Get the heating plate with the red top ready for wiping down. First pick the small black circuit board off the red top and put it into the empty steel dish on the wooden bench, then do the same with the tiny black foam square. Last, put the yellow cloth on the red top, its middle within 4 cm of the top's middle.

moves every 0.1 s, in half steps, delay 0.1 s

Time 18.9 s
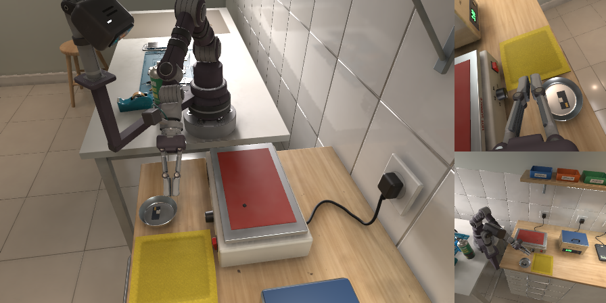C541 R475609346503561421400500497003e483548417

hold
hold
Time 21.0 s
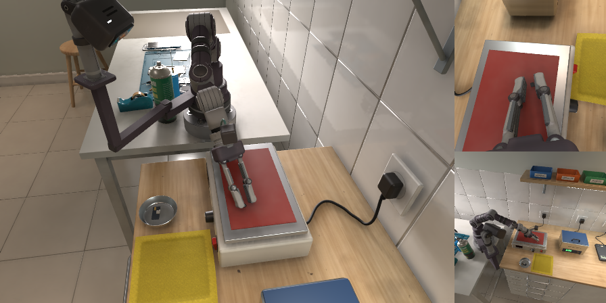C541 R510608339533574442413500451013e488555411

R500510500
R500510500
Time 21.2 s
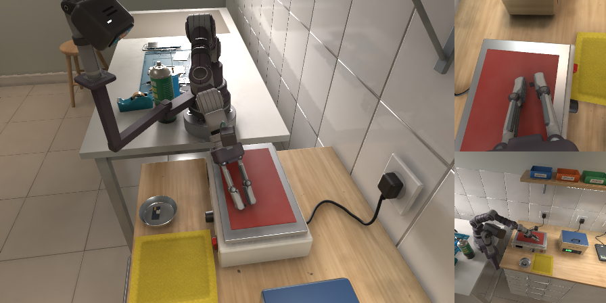C541 R510609339533574441413500451013e488555410

R500500500
hold
hold
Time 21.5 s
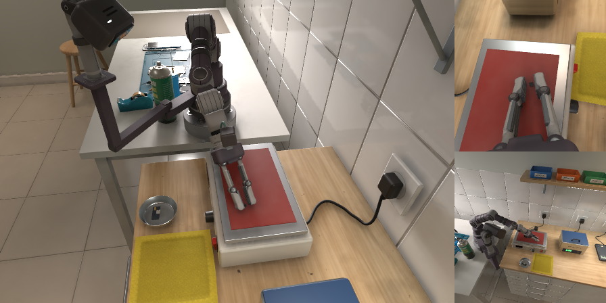C541 R510609339533574442413500451013e488555410

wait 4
R500502500500500500494
hold
hold
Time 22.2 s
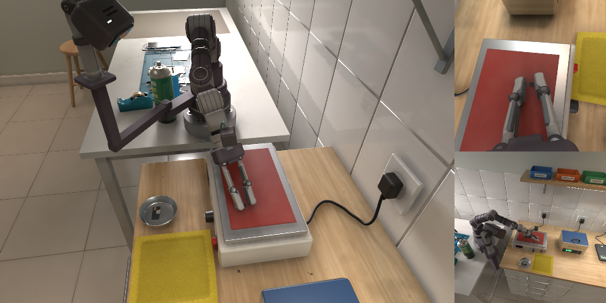C541 R510609339533574442413500451013e488555410

hold
hold
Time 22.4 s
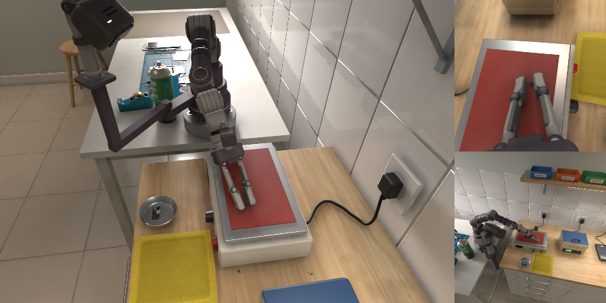C541 R510609339533574442413500451006e488555410

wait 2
R500502500502500500497
hold
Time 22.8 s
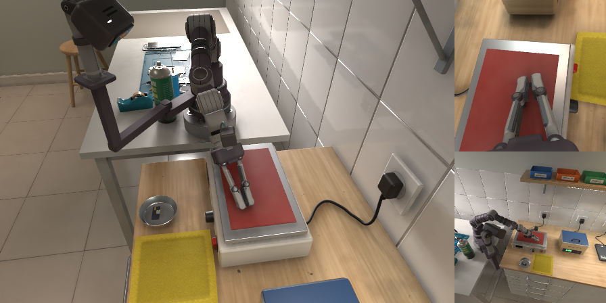C541 R510609339533574442413500451006e488555410

hold
hold
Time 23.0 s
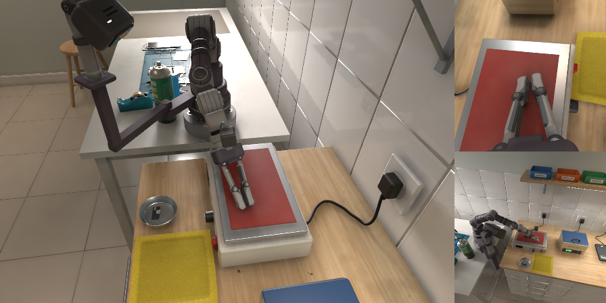C541 R510609339533574442413500451006e488556410

hold
hold
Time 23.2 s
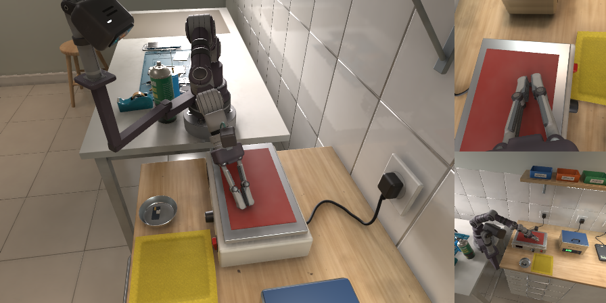C541 R510609339533574442413500451005e488556410

R482480504500504502500
R461462508500510502500
